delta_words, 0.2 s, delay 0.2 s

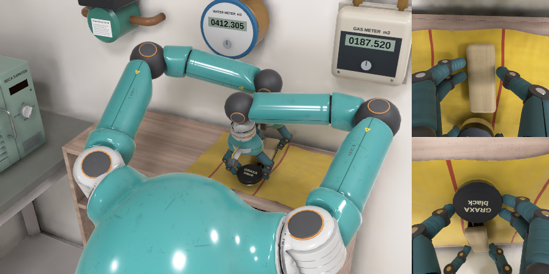R 90 756 1064, 12 95 27, -90 -1 44, 66, tips 0 -46 145, 12 38 147, -12 35 147. L 154 739 1176, 9 93 35, 89 9 -45, 44, tips 0 32 145, 12 -29 147, -12 -29 146. Base. Camera 789, -2 52 85, 100 3 0

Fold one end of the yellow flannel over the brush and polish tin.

R left 40 up 25 away 7 tipnear 6 tipleft 3 open 7t500500500i500504500m500508500 L left 42 up 23 away 9 tipnear 9 tipright 1 open 21t500509500i500489500m500489500 B500500500
